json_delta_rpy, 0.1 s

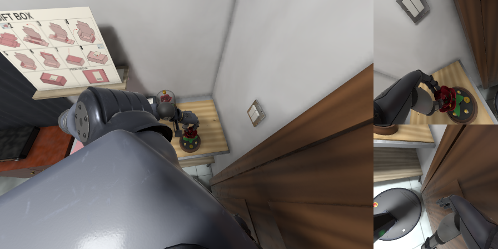R 153 -164 893, -43 0 -90, 89 15 -43, 96, tips 15 -12 123, 21 106 124, 4 106 125, -13 107 122, -28 104 102. L 309 286 1021, 0 1 -100, -94 33 0, 21, tips 16 -29 125, 23 -65 125, 7 -65 126, -10 -42 58, -22 -41 53. Base. Head 51 60. Camera 92 51 1623, 31 38 -87, 77 -63 0

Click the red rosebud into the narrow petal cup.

{"left": {"position": {"x": 1.3, "y": 0.1, "z": -0.5}, "rotation": {"roll": -0.2, "pitch": 0.2, "yaw": 0.0}, "grip": 0.06}}
